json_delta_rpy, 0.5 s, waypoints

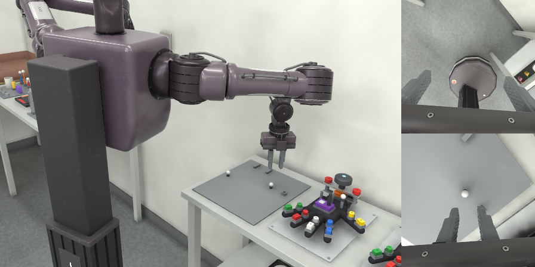R 477 -326 99, 0 0 -100, 57 -82 0, 27. L 425 287 314, 0 0 -100, 39 -92 0, 110. Base. Camera -679 -684 747, 79 45 -41, 50 -87 1

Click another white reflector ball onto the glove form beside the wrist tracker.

{"right": {"position": {"x": 2.0, "y": 8.7, "z": -52.8}, "rotation": {"roll": 0.2, "pitch": -0.2, "yaw": 0.0}}, "left": {"position": {"x": -0.8, "y": -0.7, "z": 0.3}, "rotation": {"roll": 0.1, "pitch": 0.1, "yaw": 0.0}}, "base": {"forward": 0.1, "left": 0.0, "turn_left": 0.0}}
